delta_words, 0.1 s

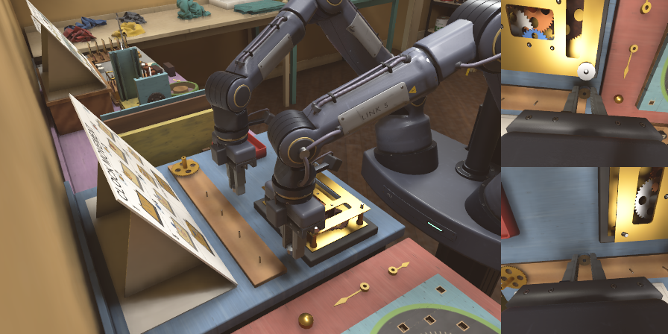R -57 503 689, 0 100 0, 50 0 -86, 21. L 51 504 498, 0 100 0, 50 0 -86, 21. Base. Camera 553, -3 55 83, 100 5 0

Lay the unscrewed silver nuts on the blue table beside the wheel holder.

R down 26 away 1 tipaway 0 close 21 L down 26 tipaway 0 close 21 B500500500
